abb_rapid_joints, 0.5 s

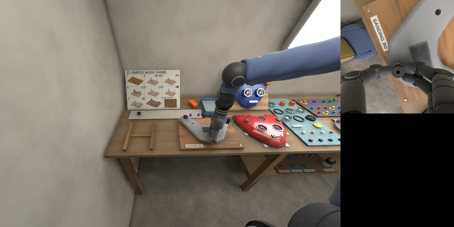R joints 129 56 -132 137 -70 9 -164, 528 -324 70, 0 0 -100, 85 -52 0, 22, tips 0 -23 159, 15 21 160, -15 22 161. Torso joints 622. Base. Camera 139 -21 598, 76 -13 -64, -17 -99 0
MoveAbsJ [129.3,55.9,-131.9,136.7,-69.7,8.6,-164.1], vmax, fine, tool0;
g_MoveTo 22.0;
Set_thumb [0.0,-23.2,158.8];
Set_index [15.2,21.0,160.1];
Set_middle [-15.2,21.7,160.5];
Set_torso [621.7];
Set_base [0.0,0.0,0.0];

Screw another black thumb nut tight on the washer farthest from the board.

MoveAbsJ [129.2,55.5,-131.9,136.8,-69.8,8.2,-139.3], vmax, fine, tool0;
g_MoveTo 4.7;
Set_thumb [0.0,-17.5,155.4];
Set_index [15.2,14.6,158.0];
Set_middle [-15.2,15.6,158.0];
